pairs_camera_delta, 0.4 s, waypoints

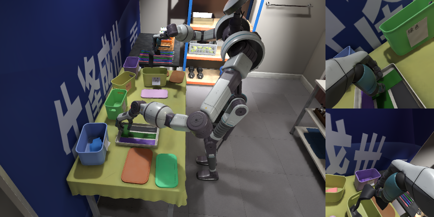R -69 -522 1865, -28 73 62, -58 -65 50, 0, tips 20 44 153, 30 61 154, 6 57 153. L -269 137 1540, -2 78 63, 99 9 -8, 23, tips 22 -36 154, 30 -79 155, 6 -79 155. Base. Camera 1125, 2 -78 -63

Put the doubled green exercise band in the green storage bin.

R: position x=-1 y=+82 z=+65 rotation rx=-0.5 ry=+2.6 rz=-2.6 grip=+1 thumb thumb_x=+8 thumb_y=+51 thumb_z=-28 index index_x=-3 index_y=-34 index_z=-20 middle middle_x=+1 middle_y=-14 middle_z=-8 | L: position x=-2 y=+17 z=+14 rotation rx=-0.1 ry=-0.1 rz=+0.1 grip=-9 thumb thumb_x=+0 thumb_y=-7 thumb_z=+0 index index_x=+0 index_y=+5 index_z=+0 middle middle_x=+0 middle_y=+5 middle_z=+0 | base forward=+0 left=+0 turn_left=+0.0
